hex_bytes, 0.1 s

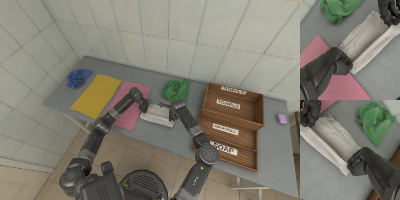R 75 959 432, -17 88 -45, 11 47 88, 0, tips 15 47 121, 18 59 126, 4 56 125, -12 51 122, -28 53 109. L -117 961 502, -18 87 -45, -49 -48 -73, 0, tips 16 -49 121, 17 -61 127, 4 -50 123, -12 -48 122, -28 -51 109. Base. Camera 1010, -6 84 54, 100 7 0

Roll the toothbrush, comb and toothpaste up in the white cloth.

7F484381A82A806800FFF8008008008008008008008008008008008008008008007F77CA81A7BA8097FCFFF800800800800800800800800800800800800800800800800800800
